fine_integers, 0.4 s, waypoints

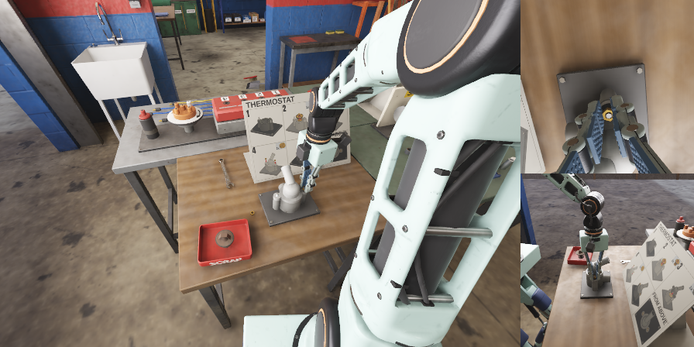R 452 -25 957, 0 0 -100, -92 -40 0, 12. Base. Camera 1 134 1459, 71 -1 -71, -2 -100 0
45167,-2545,95692,26262,-17226,-9,1227,0,0,0

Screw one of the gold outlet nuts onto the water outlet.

44520,-2542,95683,15697,-27167,62,43,-14,-31,2
